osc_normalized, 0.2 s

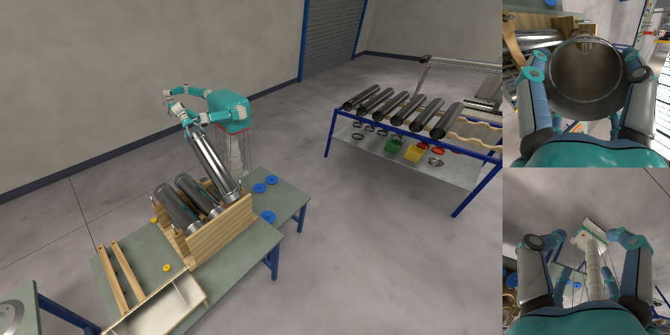R 392 -397 566, -3 5 -100, -99 13 4, 76, tips 0 -44 123, 44 0 123, 0 44 123, -44 0 123. L 519 449 757, -8 74 -67, -75 40 52, 121, tips 0 68 124, 67 0 124, 0 -67 124, -67 0 124. Base. Camera 909 1648 1464, -43 -63 -64, -80 59 -4

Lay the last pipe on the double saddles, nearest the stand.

[0.000, 0.000, 0.000, 0.000, 0.000, 0.000, -0.20, 0.000, 0.000, 0.000, 0.000, 0.000, 0.000, 0.000, 0.000, 0.000, 0.000, 0.000, 0.000, 0.003, -0.010, -0.181, 0.031, 0.002, -0.003, -0.69, 0.000, 0.000, 0.000, 0.000, 0.000, 0.000, 0.000, 0.000, 0.000, 0.000, 0.000, 0.000, 0.000, 0.000, 0.000]
